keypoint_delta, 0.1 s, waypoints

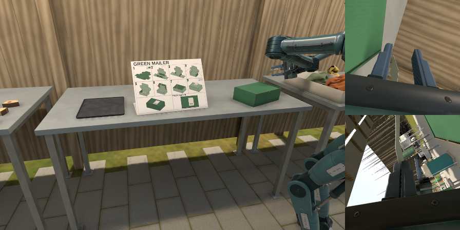R 719 275 1343, -92 6 -40, 18 94 -28, 0. L 608 269 1223, -48 35 81, -17 -94 30, 32. Base. Camera 475, 0 42 91, 100 -1 0

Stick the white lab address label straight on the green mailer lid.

R479497490500506500499497503 L499499502502501501502501501
